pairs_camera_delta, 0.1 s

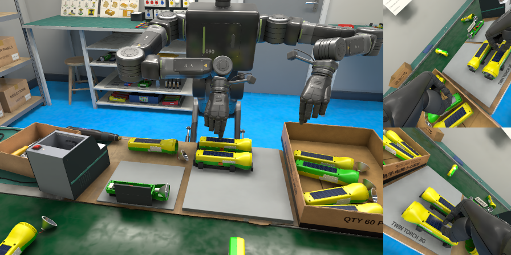R 97 23 947, -1 87 50, -15 49 -86, 0, tips 15 36 125, 16 56 126, 6 43 74, -10 40 66, -21 39 59. L 346 -23 865, 0 87 50, 51 -42 75, 0, tips 12 -41 123, 19 -50 125, 6 -44 68, -10 -41 60, -21 -40 54. Camera 1322, 1 -87 -50

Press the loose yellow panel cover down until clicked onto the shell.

R: position x=-1 y=+1 z=+2 grip=+1 thumb thumb_x=+0 thumb_y=+5 thumb_z=+0 index index_x=+1 index_y=-5 index_z=+0 middle middle_x=+0 middle_y=+1 middle_z=+0 ring ring_x=+0 ring_y=+0 ring_z=+0 little little_x=+1 little_y=+0 little_z=+0 | L: position x=+0 y=+0 z=+0 grip=+1 thumb thumb_x=+2 thumb_y=-3 thumb_z=-1 index index_x=+0 index_y=+2 index_z=+0 middle middle_x=+0 middle_y=+0 middle_z=-1 ring ring_x=+0 ring_y=+0 ring_z=-1 little little_x=+0 little_y=+0 little_z=+0
